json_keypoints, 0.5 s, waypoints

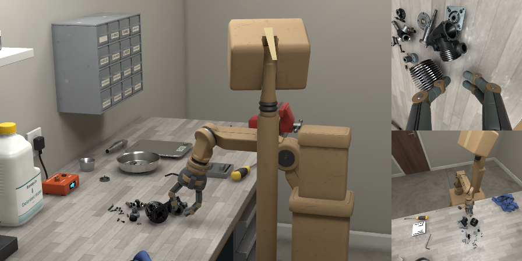R 63 402 39, 1 35 -94, 22 -92 -34, 20, tips 0 -18 123, 10 17 123, -10 16 123. Camera -1532 -119 728, 92 28 -27, 28 -96 -1
{"arm": {"points": [61.1, 360.2, 151.8, 58.3, 420.4, 46.1, 67.0, 383.6, 32.6], "thumb": [0.0, -17.8, 122.6], "index": [9.7, 17.2, 123.0], "middle": [-9.7, 16.4, 122.8]}}

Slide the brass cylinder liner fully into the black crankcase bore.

{"arm": {"points": [31.7, 337.2, 169.8, 35.7, 405.8, 68.3, 46.5, 360.4, 50.4], "thumb": [0.0, -22.8, 122.5], "index": [9.7, 22.5, 123.0], "middle": [-9.7, 21.4, 122.9]}}
